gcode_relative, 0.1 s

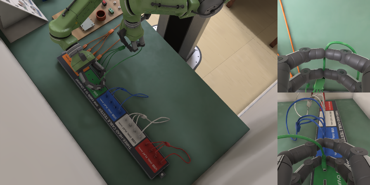R 617 7 75, 19 90 -40, 98 -21 -2, 0, tips 18 -4 143, 18 4 143, -18 8 146, -18 -8 146. L 400 -13 88, 0 0 -100, 21 98 0, 0, tips 18 8 131, 18 -5 131, -18 -6 131, -18 7 131. Base. Camera 856 308 980, -32 -17 -93, -61 79 6

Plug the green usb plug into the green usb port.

T1 G91 G1 X0.1 Y-0.1 Z-1.5 A0.0 B0.0 C0.0 S0.1
